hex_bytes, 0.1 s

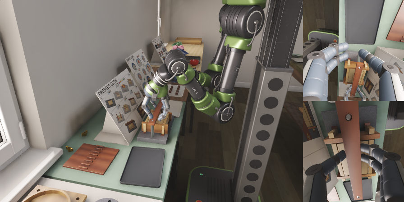R 45 518 1083, 3 100 -2, 97 -3 -24, 24, tips 0 -22 144, 12 19 146, -12 20 146. L 19 419 784, 0 100 0, -98 0 19, 20, tips 0 19 145, 12 -18 146, -12 -18 147. Base. Camera 1428, 0 41 91, 100 0 0

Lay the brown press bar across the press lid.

807802804800800800ECD800800800800800800800800800800800800800800800D7E800800800800800800800800800800800800
